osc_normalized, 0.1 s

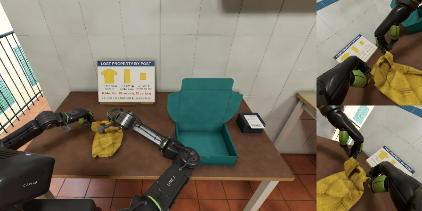R 570 -58 943, 32 21 -92, 78 50 39, 0, tips 16 50 120, 23 59 126, 5 52 124, -13 51 122, -27 52 110. L 569 65 944, 32 -20 -93, -77 51 -38, 0, tips 14 -50 120, 20 -58 125, 4 -53 123, -13 -52 122, -28 -53 109. Base. Camera -117 -305 1572, 80 1 -60, 1 -100 -1

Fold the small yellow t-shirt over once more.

[0.015, -0.001, -0.009, 0.000, 0.007, 0.000, 1.00, 0.000, 0.000, 0.000, 0.000, 0.000, 0.000, 0.000, 0.000, 0.000, 0.000, 0.000, 0.000, 0.000, 0.000, 0.000, 0.015, -0.001, -0.009, 0.000, 0.007, 0.000, 1.00, 0.000, 0.000, 0.000, 0.000, 0.000, 0.000, 0.000, 0.000, 0.000, 0.000, 0.000, 0.000, 0.000, 0.000, 0.000, 0.005, 0.000, 0.000]
